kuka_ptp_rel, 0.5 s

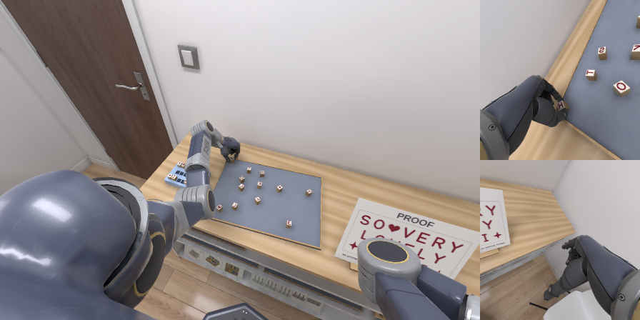R joints -13 59 71 127 -42 -99 -46, 334 -444 257, 0 0 -100, 68 -73 0, 72, tips 15 -12 123, 15 106 124, 6 44 75, -10 40 66, -22 39 60. L joints 24 46 17 42 21 -68 -65, 612 407 32, 0 0 -100, -92 38 0, 6, tips 15 -31 124, 16 -60 125, 7 -43 72, -10 -40 64, -21 -39 58. Torso joints 640. Base. Head 32 47. Camera 102 43 701, 58 36 -73, 53 -85 0

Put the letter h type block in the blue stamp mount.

R: PTP_REL {A1 0.00, A2 0.02, A3 -0.03, A4 0.09, A5 -0.02, A6 -0.07, A7 -0.05}
R: GRIP(71.7)
L: PTP_REL {A1 1.40, A2 -5.85, A3 0.94, A4 20.13, A5 -1.79, A6 -11.37, A7 8.16}
L: GRIP(0.0)
L: SET_thumb({thumb_x 0.9, thumb_y -1.1, thumb_z -0.4})
L: SET_middle({middle_x 0.1, middle_y -0.3, middle_z -4.8})
L: SET_ring({ring_x 0.1, ring_y 0.1, ring_z -3.7})
L: SET_little({little_x -0.4, little_y -0.1, little_z -3.1})
